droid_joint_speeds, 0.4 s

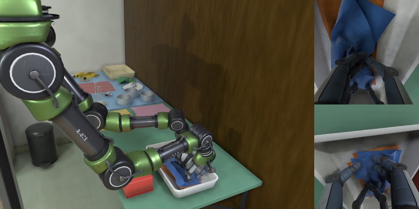R joints -9 22 76 4 -68 -168, 620 -103 828, -21 17 -96, -98 -1 21, 23, tips 0 -21 145, 12 19 147, -12 19 146. L joints -23 25 70 -13 -64 -152, 623 1 826, -12 -5 -99, 99 3 -12, 0, tips 0 5 146, 12 -7 148, -12 -2 146. Torso joints 643. Base. Camera 125 -785 1523, 38 83 -40, 91 -40 3

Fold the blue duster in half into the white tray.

[0.00, 0.00, 0.00, 0.00, 0.00, 0.00, 0.81, 0.000, 0.000, 0.000, 0.000, 0.000, 0.000, 0.000, 0.000, 0.000, 0.01, -0.03, 0.13, -0.05, -0.08, 0.10, 1.00, 0.000, 0.000, 0.000, 0.000, 0.000, 0.000, 0.000, 0.000, 0.000, 0.000, 0.000, 0.000, 0.000]
